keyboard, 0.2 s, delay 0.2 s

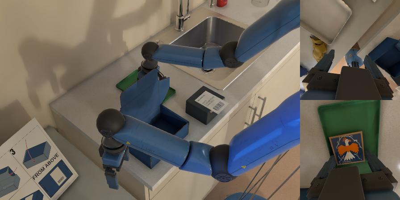R -49 1026 1092, -11 99 9, 61 0 79, 94. L -125 883 578, 0 100 0, 25 0 97, 94. Base. Camera 1049, -2 71 71, 100 3 0

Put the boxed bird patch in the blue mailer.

R> r1 x40
